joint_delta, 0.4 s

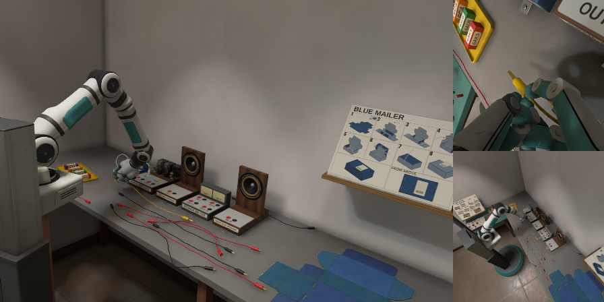R joints 12 49 102 63 49 68, 611 55 73, 15 66 -74, -61 -53 -59, 21, tips 0 23 110, 7 -4 143, -16 -18 82, -7 6 144, -16 -5 147. Torso joints 704. Base. Camera -771 -934 787, 91 29 -30, 33 -94 9

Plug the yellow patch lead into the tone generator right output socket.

R380486472470441568498t500505490i490506493m504501510r509492493l500500500
